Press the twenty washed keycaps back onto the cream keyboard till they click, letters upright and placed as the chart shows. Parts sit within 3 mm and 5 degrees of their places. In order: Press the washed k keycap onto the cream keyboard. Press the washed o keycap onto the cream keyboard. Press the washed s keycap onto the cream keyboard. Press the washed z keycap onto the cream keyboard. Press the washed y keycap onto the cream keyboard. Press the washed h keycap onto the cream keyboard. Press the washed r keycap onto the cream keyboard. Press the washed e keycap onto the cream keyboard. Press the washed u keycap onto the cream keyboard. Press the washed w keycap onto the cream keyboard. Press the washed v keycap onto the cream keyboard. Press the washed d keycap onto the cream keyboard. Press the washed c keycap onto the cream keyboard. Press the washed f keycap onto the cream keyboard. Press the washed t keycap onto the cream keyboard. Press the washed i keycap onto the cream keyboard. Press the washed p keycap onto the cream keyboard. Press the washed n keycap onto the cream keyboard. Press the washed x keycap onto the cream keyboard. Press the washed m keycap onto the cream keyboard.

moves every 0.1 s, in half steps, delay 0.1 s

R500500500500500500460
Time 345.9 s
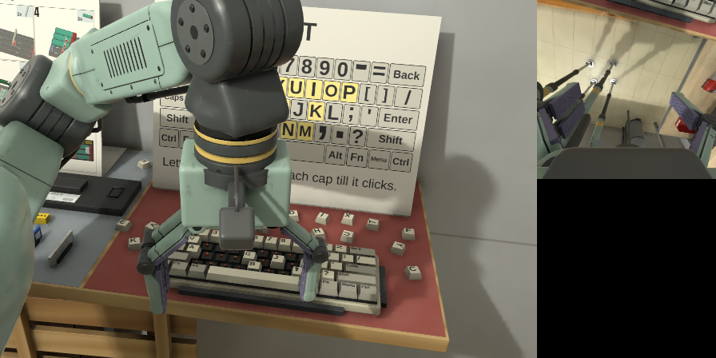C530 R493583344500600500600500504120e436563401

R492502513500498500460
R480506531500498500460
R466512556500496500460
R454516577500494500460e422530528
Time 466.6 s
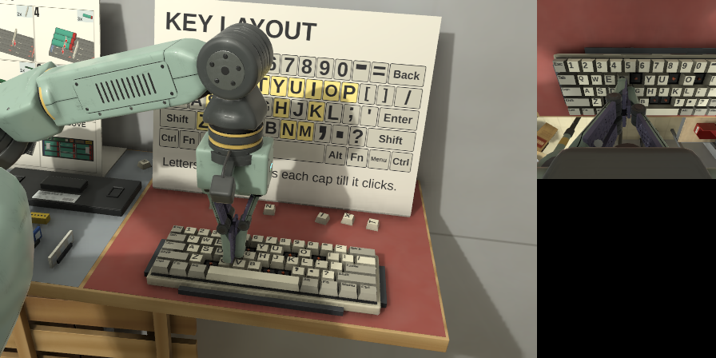C530 R491605393500600500599500484000e408576410

hold
R500494500500500500518
R503476500500498500500
R517464510500486500500
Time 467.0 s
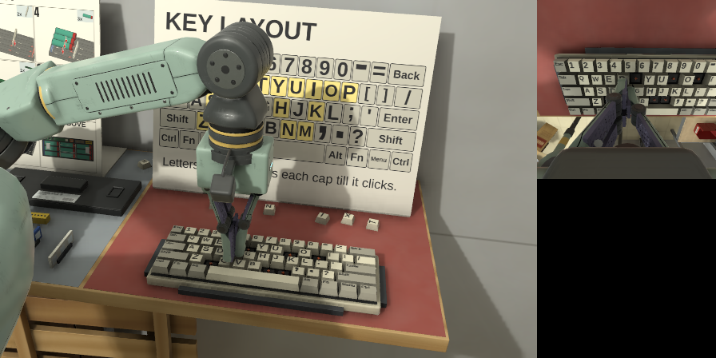C530 R491603393500600500599500484002e408574410

R534468520500468500500
R556482534500448500500
R572494543500434500500
R585500551500422500500
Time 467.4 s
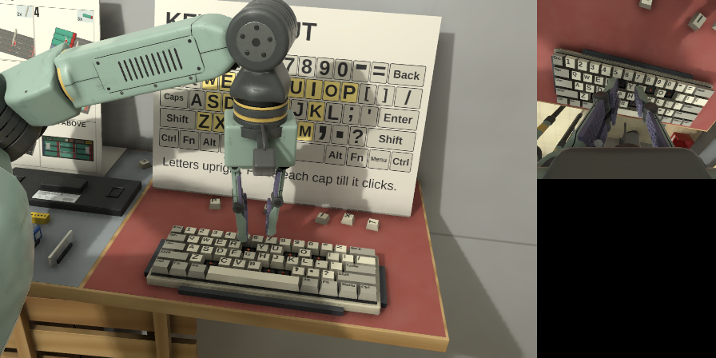C530 R502599400500600500598500519024e418568407

R592500555502416499500
R598500558502412499500
R596500557502412499500
R586500549502422499500
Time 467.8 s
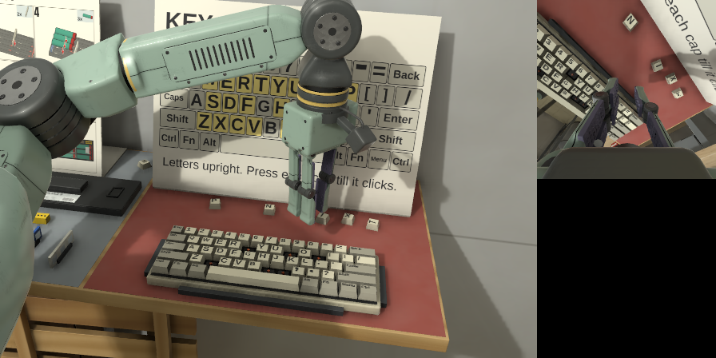C530 R522599412499600499568501573024e437564402

R574502543503432498500
R553508534503450498500
R539514524503464498500
R519512513502482499500
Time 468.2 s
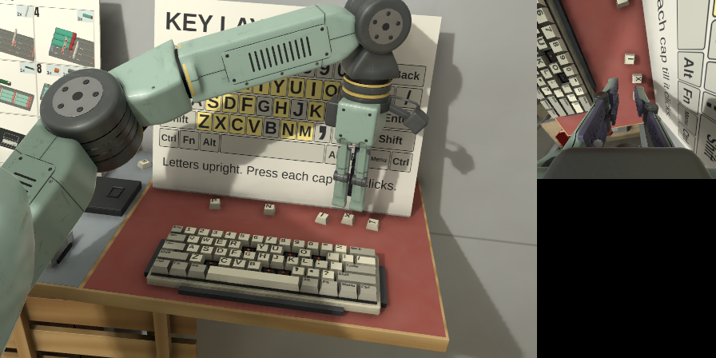C530 R534600419500600499534501594024e451566398

hold
R500500500502500499500
hold
R504500499
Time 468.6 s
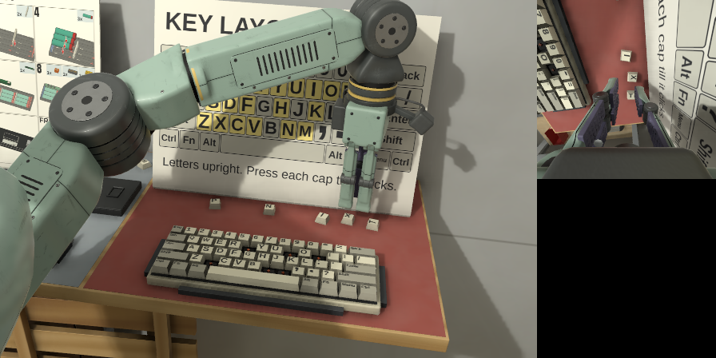C530 R535601420500600500532500595024e452566398

R519506499
R533516501
R536524502
R530528501
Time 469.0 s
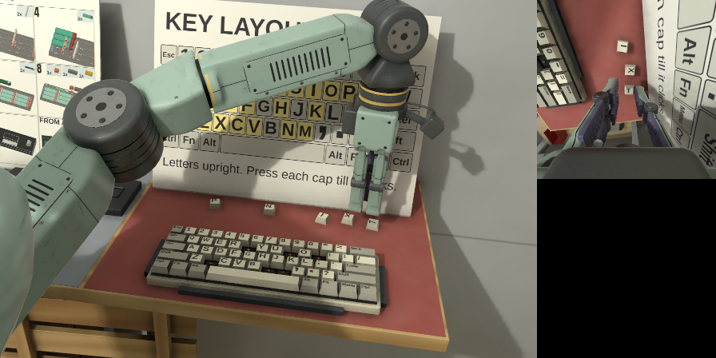C530 R541604420500600500532500595024e458569396

R516530498
R504530499
R498522501
R500514500
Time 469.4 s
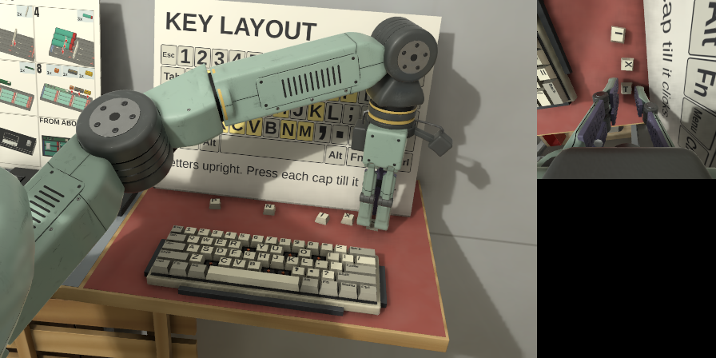C530 R543610420500600500532500595024e458571397

hold
hold
R498500501500500500476
hold
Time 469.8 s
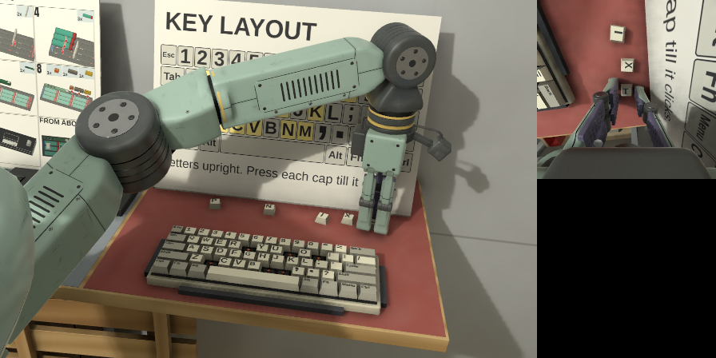C530 R543610420500600500532500595023e458572397

hold
hold
hold
hold
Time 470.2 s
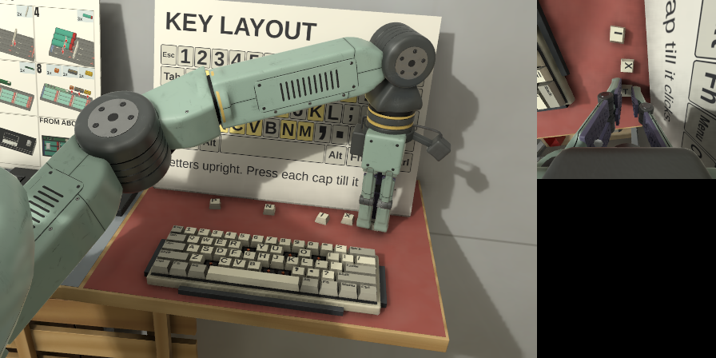C530 R543610420500600500532500595014e458572397

hold
hold
R500472500
R497446500500502500500
R483442490500516500500
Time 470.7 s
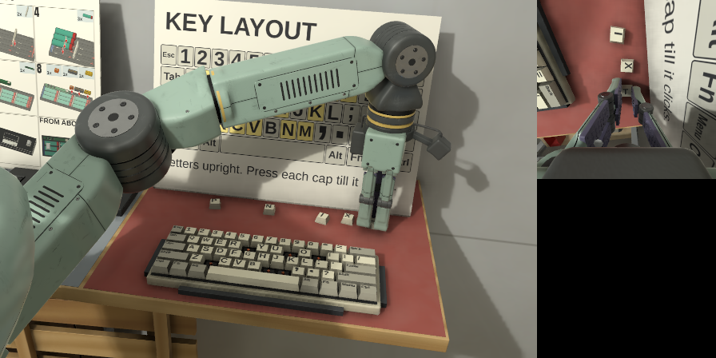C530 R543606420500600500533500595014e459570395

R465458481500532500500
R442478473500550500500
R421492465498566501500
R410498459498576501500
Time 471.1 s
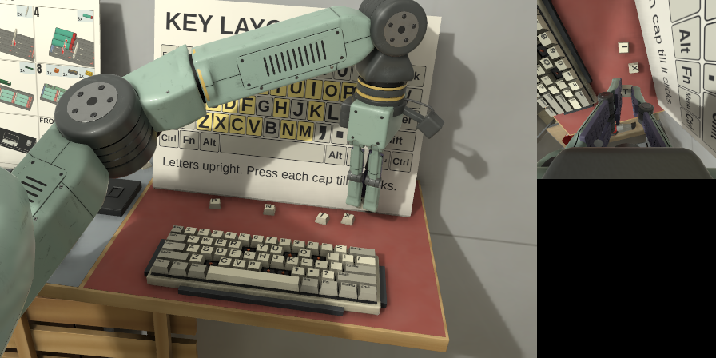C530 R533599415501600501558499582014e446565400

R401500453498584501500
R397500451498588501500
R401500453498586504500
R408502457498578504500
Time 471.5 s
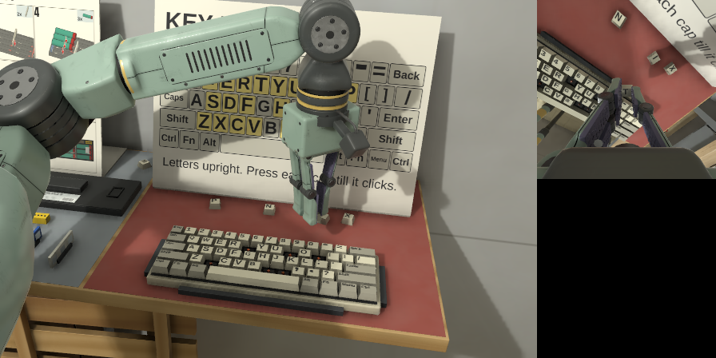C530 R512599405501600501595498532014e423566406

R423502464497566502500
R443508474497550502500
R462516480500534503500
R480520489500518503500
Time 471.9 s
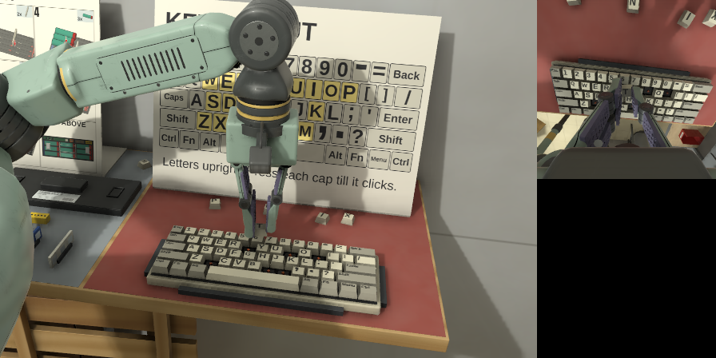C530 R498599399501600501600499492014e414570408

R492520496
R500512500
hold
hold
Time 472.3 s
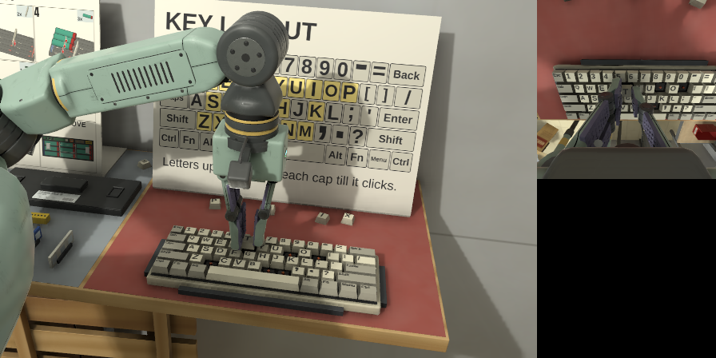C530 R496603397500600500599500484014e412573409

hold
R500504500500502500500
R500506500
R498508501
R498508501
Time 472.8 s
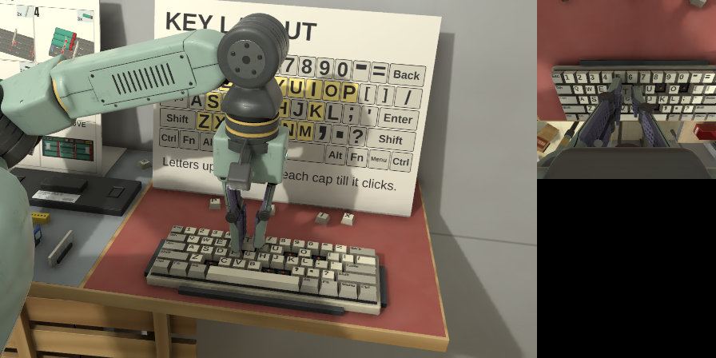C530 R496604397500600500598500483014e411573409

hold
R500502500500500500510
R502500499500500500506
hold
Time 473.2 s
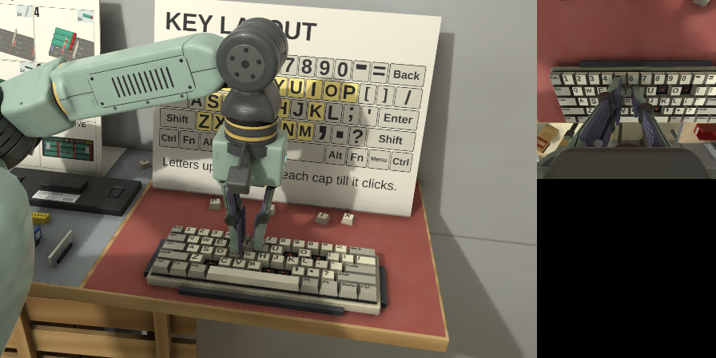C530 R495605397500600500598500483016e411574409

hold
hold
R500496500
R500494500
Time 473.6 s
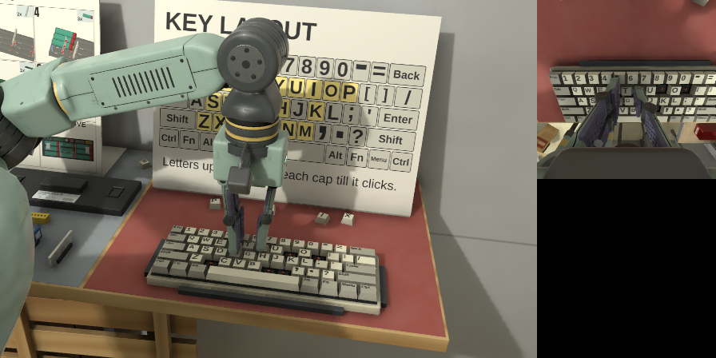C530 R496605397500600500599500483020e412574409

hold
R500498500
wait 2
R500500500500500500480
hold
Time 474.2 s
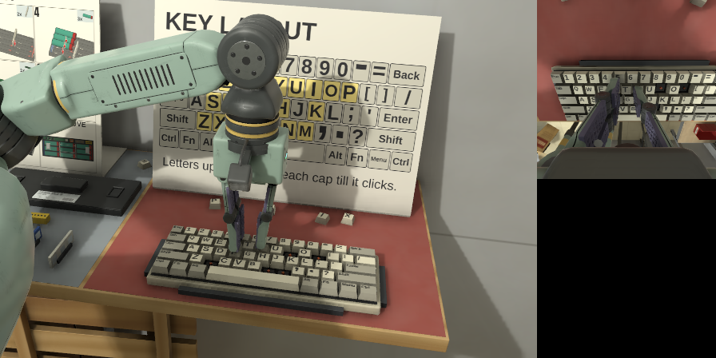C530 R496604397500600500599500483020e412573409

hold
hold
hold
hold
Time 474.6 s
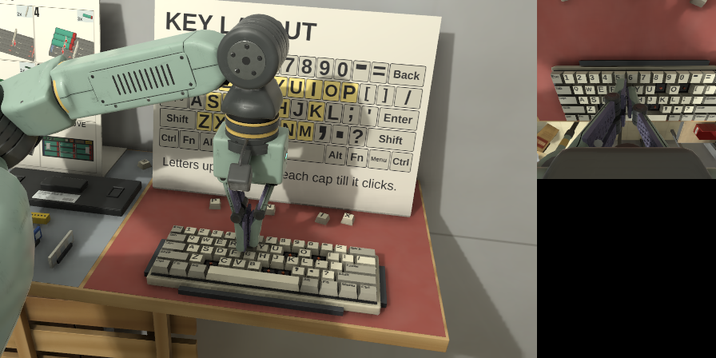C530 R496604397500600500599500483000e412573409

R500502500
R500508500
R498514501
R498514501
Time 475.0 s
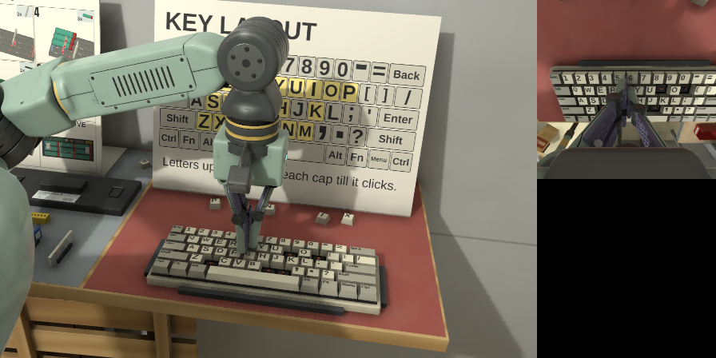C530 R496605397500600500598500483000e411574410

R500514500
R500514500
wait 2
R500494500500500500518
R502476503500498500500
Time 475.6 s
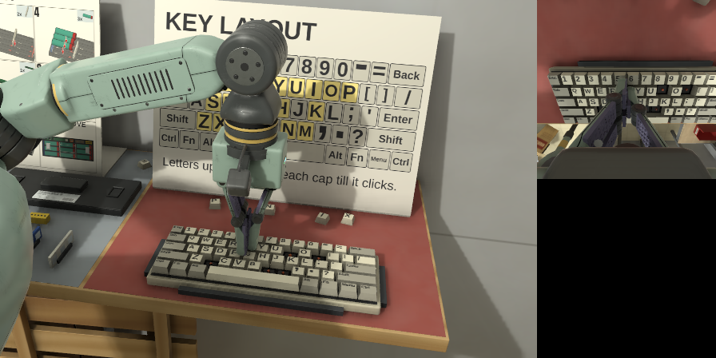C530 R495605397500600500599500483000e411574410

R511464512499482498500
R520468525500462500500
R534482542500440500500
R545494557500422500500
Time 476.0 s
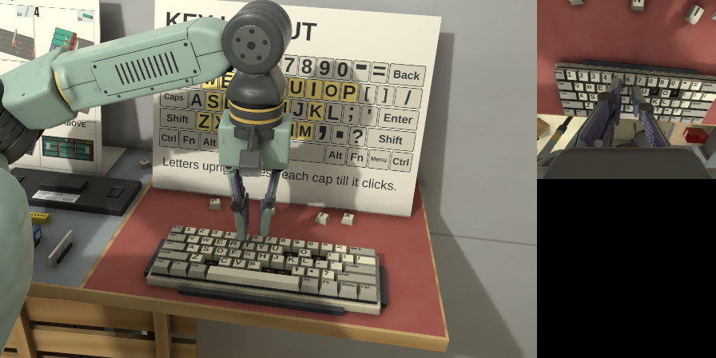C530 R499599401500600500600500502023e415569407

R553500565500408500500
R557500570502402499500
R554500567502406499500
R546500555502420499500
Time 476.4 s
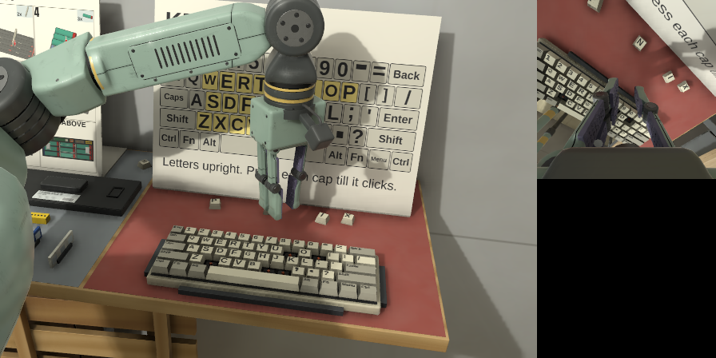C530 R510599415499600499577501564024e426564404

R536508543502440499500
R525512532502458499500e528518505
R513510515502478499500e513520508
R503506505502492499500e501510504
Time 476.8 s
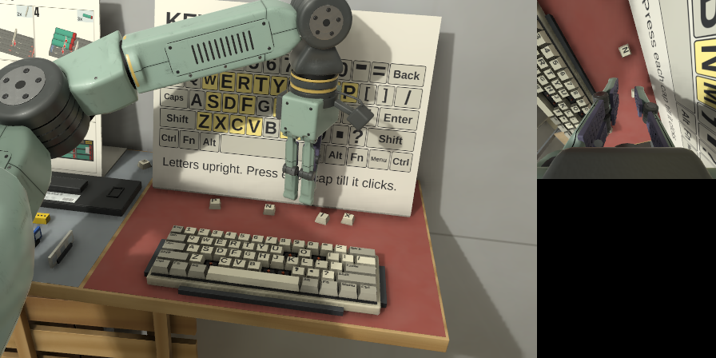C530 R516600423499600499547501588024e432566404

R500500500
hold
R504500499
R516508498
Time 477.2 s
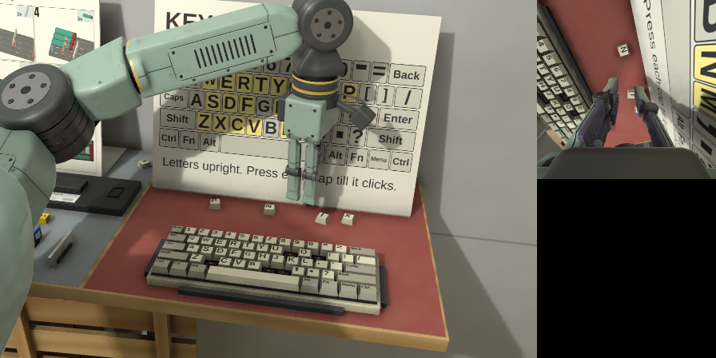C530 R517601424500600500544500590024e433567404

R530516498
R535524497
R529528499
R514530500
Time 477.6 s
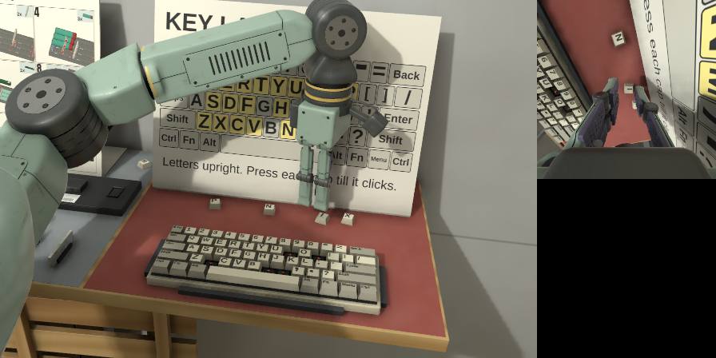C530 R522604423500600500544500590024e438568404

R504528499
R500522500
R500514500
hold
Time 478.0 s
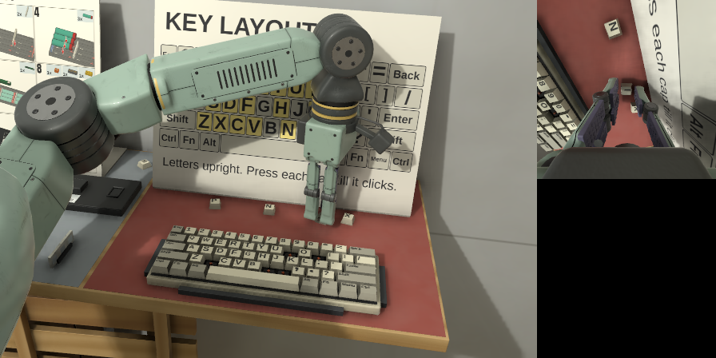C530 R524610423500600500544500590024e438571405

hold
R500500500500500500476
hold
hold
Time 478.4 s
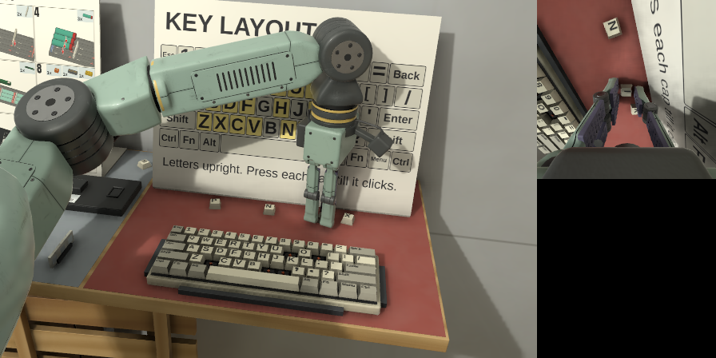C530 R524610423500600500544500590018e438571405

hold
hold
hold
hold
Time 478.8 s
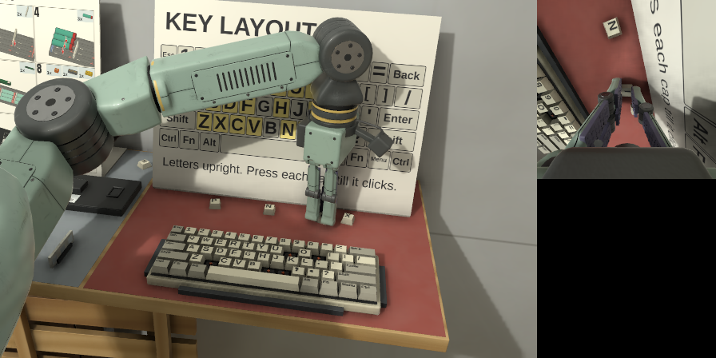C530 R524610423500600500544500590014e438571405

hold
R500472500
R498448497
R489444478500494500500
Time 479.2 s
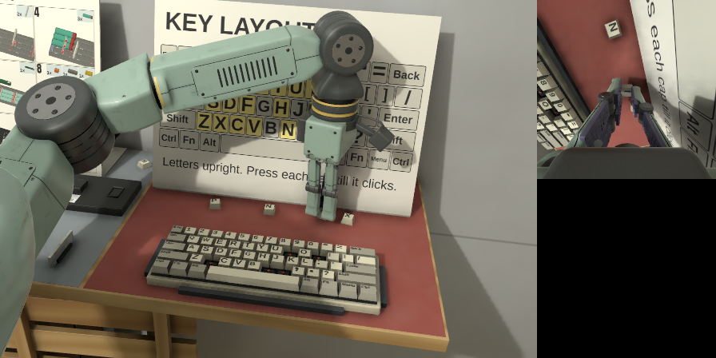C530 R524605423500600500544500590014e439569404

R478458459500488500500
R467476435500480500500
R458492417500476500500e447488505
R457500411498474501500e451500510
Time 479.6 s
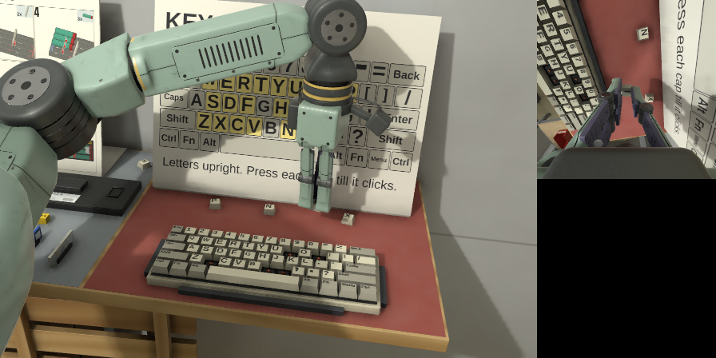C530 R517599410501600501532499595014e431564403

R458502420498476501500e460498506
R467508435498482501500e468498503
R477516453498486501500e481510508
R487520475e495524513
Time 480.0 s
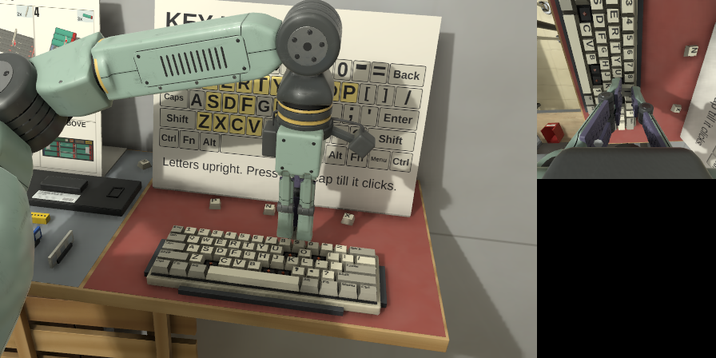C530 R510600396500600501518499598014e424564405

R498520494e502526513
R500512500e504518509
hold
hold
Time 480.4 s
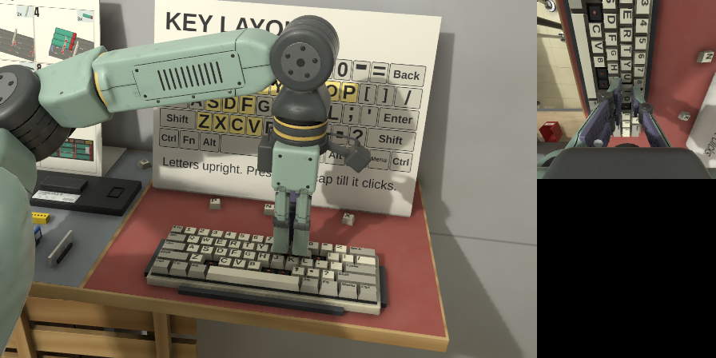C530 R510603395500600500517500599014e424568407

hold
R500504500
R502506499
R500508500
